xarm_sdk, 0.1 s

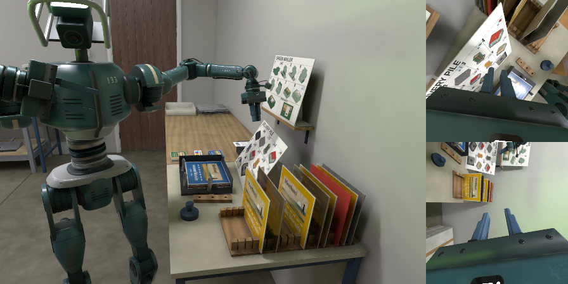R 383 -75 522, 13 95 -30, -17 32 93, 33. L 223 659 343, 34 -5 -94, -10 -99 2, 15. Base. Camera 1018 -224 651, -73 59 -34, 61 79 4
right.set_servo_cartesian([383.4, -75.0, 522.2, 107.6, 11.4, 175.6])
right.set_gripper_position(258)
left.set_servo_cartesian([222.7, 658.5, 343.0, 178.8, -19.9, -5.5])
left.set_gripper_position(117)
base.move(0.0, 0.0, 0.0)

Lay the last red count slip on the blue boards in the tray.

right.set_servo_cartesian([383.4, -74.8, 522.2, 107.6, 11.4, 175.7])
left.set_servo_cartesian([222.6, 658.7, 343.0, 178.8, -20.0, -5.5])
base.move(0.2, 0.2, -0.5)
